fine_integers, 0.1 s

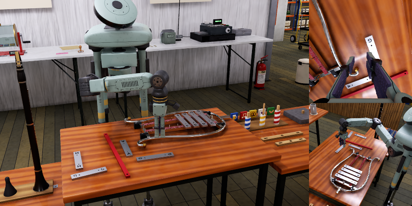R 705 186 103, -1 0 -100, 97 -22 -1, 33. Base. Camera 1964 75 719, -93 6 -35, 8 100 -2
70464,18573,10331,-24520,-19557,133,3263,0,0,0

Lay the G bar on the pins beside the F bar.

74489,16444,9103,-22236,-22213,-4,3263,-25,-14,0
